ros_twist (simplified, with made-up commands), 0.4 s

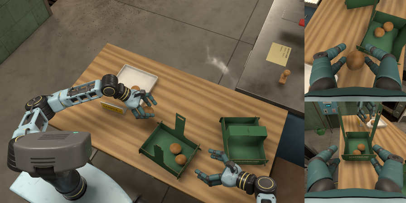R 371 -291 170, 13 91 -40, 99 -14 0, 79, tips 18 -48 131, 19 48 131, -19 48 131, -19 -48 132. L 501 17 138, 24 -65 -72, -96 -29 -5, 41, tips 19 29 131, 19 -29 131, -19 -29 131, -19 29 131. Base. Camera -11 -300 1159, 46 27 -85, 47 -88 -3

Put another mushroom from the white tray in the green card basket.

right_twist: {linear: {x: 0.000, y: -0.001, z: 0.000}, angular: {x: 0.00, y: 0.00, z: 0.00}}
right_gripper: {position: 0.080}
right_thumb: {thumb_x: 0.000, thumb_y: 0.000, thumb_z: 0.000}
right_index: {index_x: 0.000, index_y: 0.000, index_z: 0.000}
right_middle: {middle_x: 0.000, middle_y: 0.000, middle_z: 0.000}
right_ring: {ring_x: 0.000, ring_y: 0.000, ring_z: 0.000}
left_twist: {linear: {x: -0.146, y: -0.147, z: -0.037}, angular: {x: 0.07, y: 0.15, z: -0.46}}
left_gripper: {position: 0.042}
left_thumb: {thumb_x: 0.000, thumb_y: 0.000, thumb_z: 0.000}
left_index: {index_x: 0.000, index_y: 0.000, index_z: 0.000}
left_middle: {middle_x: 0.000, middle_y: 0.002, middle_z: 0.001}
left_ring: {ring_x: 0.000, ring_y: -0.003, ring_z: 0.002}
cmd_vel: {linear: {x: 0.000, y: 0.000}, angular: {z: 0.000}}
